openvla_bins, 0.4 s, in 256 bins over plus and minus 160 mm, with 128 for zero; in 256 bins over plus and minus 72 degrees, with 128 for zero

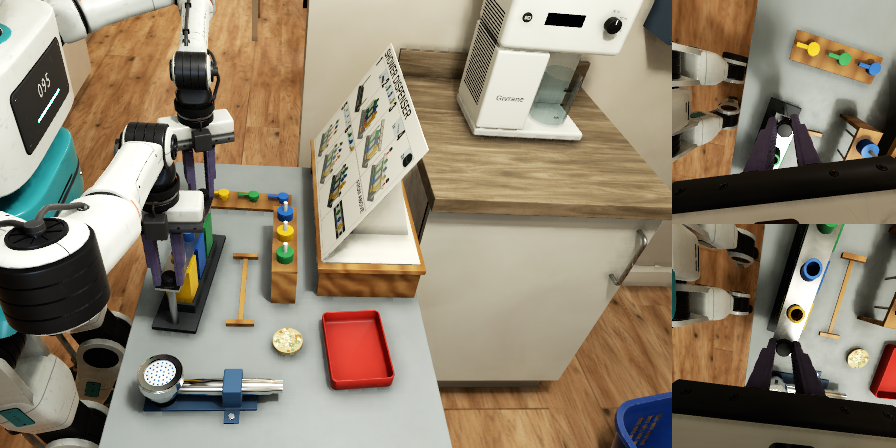R -280 87 903, -10 75 65, 99 0 15, 25. L -270 -67 1083, -10 75 66, 89 -22 39, 23. Base. Camera 1638, 10 -75 -65

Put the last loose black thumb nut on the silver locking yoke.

128 128 128 119 193 184 28 133 129 128 119 192 185 28 128 128 128
